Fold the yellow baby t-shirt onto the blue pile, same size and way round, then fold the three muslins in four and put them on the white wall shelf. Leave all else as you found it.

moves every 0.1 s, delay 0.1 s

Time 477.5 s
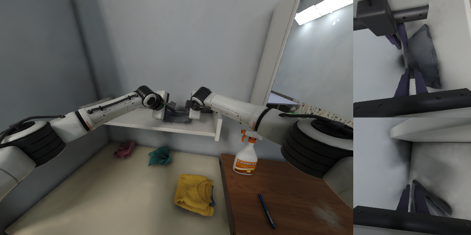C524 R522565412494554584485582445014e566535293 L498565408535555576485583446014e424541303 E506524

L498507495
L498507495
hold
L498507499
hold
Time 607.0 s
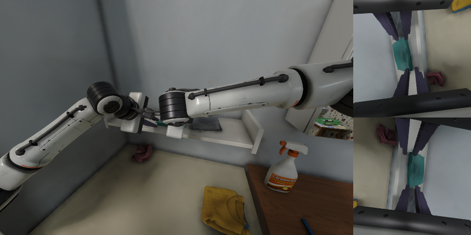C524 R508557364507553584519416551017e574507291 L479561367527563573485578439017e406560286 E497524

R501496494503496508500 L497504492493497503500
R500497494502496509500e519502495 L498507495494498502500
R498498494502495510500e520503495 L497512496496498502500
R497498494502495510500 L496517498496498502500
R497498494502494511503 L495522499496499501497
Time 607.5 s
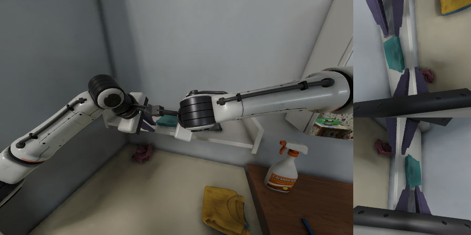C524 R508555361494548587528417548017e586508288 L477564362521571567485570430017e408557287 E497524

R497498494502494512500 L495526499496499501500
R497498493502494512500 L494529499496498502500
R496498493502493512500 L494530500496498502500
R497498493501493513500 L493530501496498502500
R498500491499493513500 L491528502498497501500
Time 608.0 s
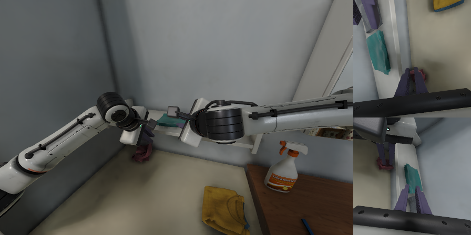C524 R506554357471540587542423549020e599515286 L474579362516577561485563424014e407563285 E497524

R498501490498493513500 L490527504500497500500
R497502490497492514503 L487528506501497500500
R498503490496492514500 L485529508501497501500
R499503490496492514500 L484529510501497501500
R499503489496492514504e520518487 L483529511502498500500
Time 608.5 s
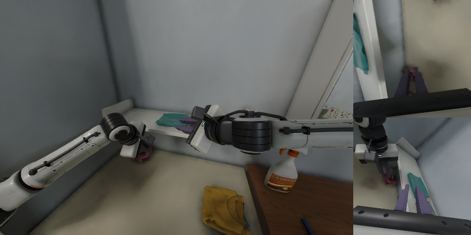C524 R505554352450533580552438559020e612526281 L468595364511578561488562422014e404570281 E497524

R499503488496492514500 L483529511502498500500
R499503489496493513500 L483528511501497500500
R500503489496492512500 L485527511502497500500
R500503488495491511500 L486527511503497500500
R500504488493491509500 L487526511504496500500
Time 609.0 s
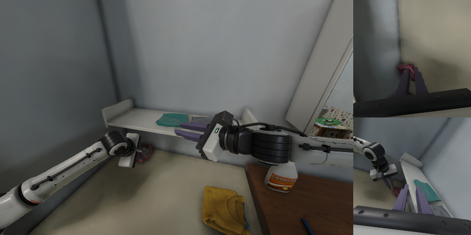C524 R505556346433525570557456570024e622536274 L459610370508577563492564424014e401577276 E497524

R499504488493491508503 L488524512504497500500
R500504488493492508500 L488522513504497501500
R501504489493492507500 L489521513504497501500
R501503489494492506500 L491521512504497500500
R501503489494493506500 L491520512504497500500
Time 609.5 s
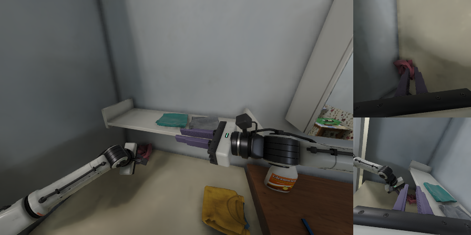C524 R505558339418520553549477584027e627538268 L452625378503572569496570428014e401583273 E497524

R501503490494493506500 L492519512503498500500
R501502491495493506500 L492517512503498500500
R501502490495494506500 L492516512504498500500
R501503490495494505500 L493516511503498500500
R501503491495494505500 L494516511503498500500
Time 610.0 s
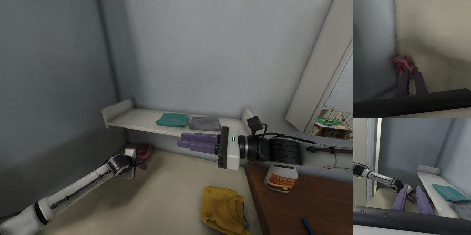C524 R506559333409514540539492592027e628533265 L447635385500567574499574433014e405587272 E497524

R501503492495494504500 L494514511503498500500
R501502495 L496509506
R500500498500499501500
hold
hold
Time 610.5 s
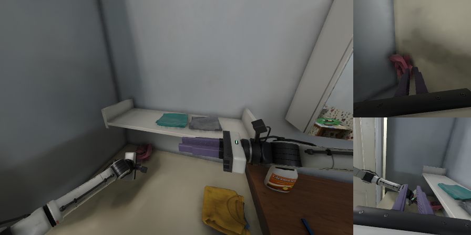C524 R506560329406511532532499595027e628531265 L444641389499565576501576435014e408589273 E497524

L504501505501500500497
L508501509502500500500
L510501512503500500500
L509503514503500500495
L510504516503500500500
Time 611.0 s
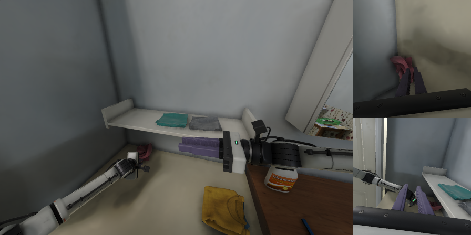C524 R506560329406511532532499595027e628531265 L447642392498563578501578437011e412590275 E497524

L509505517504501500495
L508505518504501500500
L506506518504500500500
L504507516504501500500
L502507514504501500500
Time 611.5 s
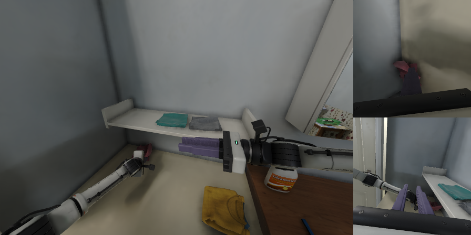C524 R506560329406511532532499595027e628531265 L452645402499557582501582443000e423590279 E497524

L500506513503501500500
L500506511502501500500
L500504506
hold
hold
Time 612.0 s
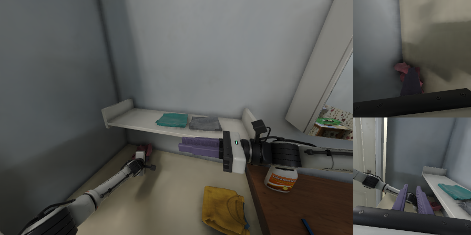C524 R506560329406511532532499595027e628531265 L452648408501553585500585447000e431588283 E497524

hold
hold
L500502500
L500504501501500501500
L501505501
L500505501
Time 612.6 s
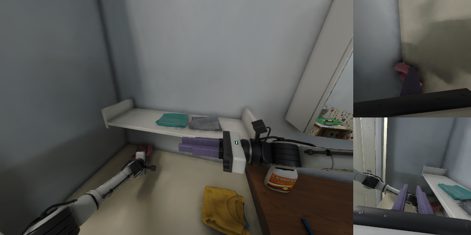C524 R506560329406511532532499595027e628531265 L452649408501553585499585447000e433588283 E497524

L500503501
L500503500
L500503500
L500503500
L500504500
